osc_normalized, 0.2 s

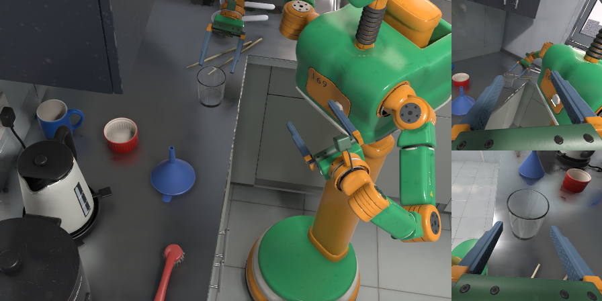R 139 -390 903, 69 50 -53, 60 -80 2, 80. L 264 76 1201, -32 -94 -14, -90 25 36, 80. Camera 889 555 2071, -40 -47 -79, -80 60 4

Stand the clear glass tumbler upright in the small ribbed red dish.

[0.047, 0.039, -0.058, 0.000, 0.000, 0.000, -1.00, 0.000, 0.000, 0.000, 0.000, 0.000, 0.000, -1.00]
